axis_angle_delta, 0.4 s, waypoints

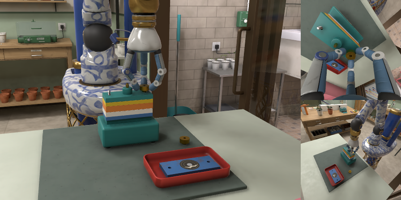R 454 61 159, 0 1 -100, -25 97 1, 30, tips 0 -23 146, 20 11 147, -19 12 146. Base. Camera 1204 -159 365, -91 29 -30, 30 95 1

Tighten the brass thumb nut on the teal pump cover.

position: 0.0 0.0 0.0; rotation: 0.00 -0.01 1.00 55.2; gripper: 2.5; thumb: 0.0 0.3 0.1; index: -0.4 -0.1 0.0; middle: 0.3 -0.2 0.1
base: 0.0 0.0 0.0
